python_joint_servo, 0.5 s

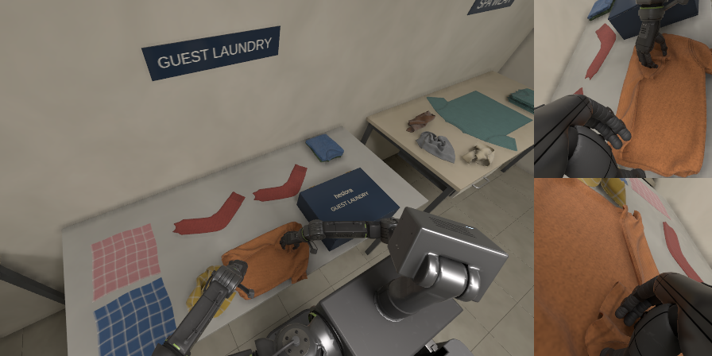R joints 31 37 -68 100 41 -43 3, 429 -59 20, 0 0 -100, 57 82 0, 33, tips 13 17 104, 17 63 106, 4 63 105, -10 63 103, -23 65 92. L joints 67 81 -88 138 63 -50 17, 355 223 203, -10 10 -99, -70 70 14, 31, tips 13 -18 104, 18 -61 105, 3 -61 105, -11 -62 102, -23 -63 91. Torso joints 827. Base. Camera 86 314 1116, 54 -34 -77, -49 -87 5
right.servo_j([0.542, 0.652, -1.195, 1.737, 0.715, -0.746, 0.059])
right.gripper.move(0.033)
right.move_thumb(0.013, 0.017, 0.104)
right.move_index(0.017, 0.063, 0.106)
right.move_middle(0.004, 0.063, 0.105)
right.move_ring(-0.010, 0.063, 0.103)
right.move_little(-0.023, 0.065, 0.092)
left.servo_j([1.161, 1.422, -1.535, 2.410, 1.104, -0.879, 0.293])
left.gripper.move(0.031)
left.move_thumb(0.013, -0.018, 0.104)
left.move_index(0.018, -0.061, 0.105)
left.move_middle(0.003, -0.061, 0.105)
left.move_ring(-0.011, -0.062, 0.102)
left.move_little(-0.023, -0.063, 0.091)
torso.move(0.827)
base.move(0.000, 0.000, 0.000)

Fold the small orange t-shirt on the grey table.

right.servo_j([0.486, 0.705, -1.192, 1.942, 0.594, -0.838, 0.139])
right.gripper.move(0.034)
right.move_thumb(0.013, 0.016, 0.104)
left.move_little(-0.023, -0.064, 0.091)
